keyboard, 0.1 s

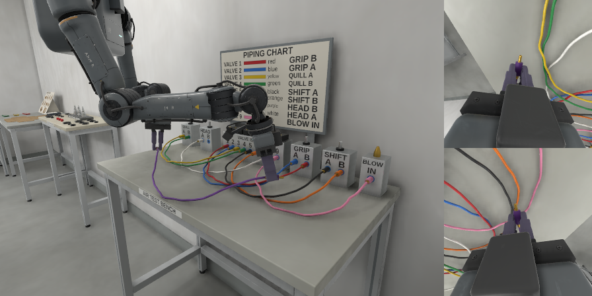R 125 259 663, 23 97 -1, -6 1 -100, 13. L -262 260 998, -12 99 -2, 95 12 30, 13. Base. Camera 344, -1 26 96, 100 3 0

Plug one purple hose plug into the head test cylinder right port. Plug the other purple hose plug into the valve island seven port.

R> a2 r1 w26 q4 x13 L> d13 r1 w15 i1 e5 l1 x13
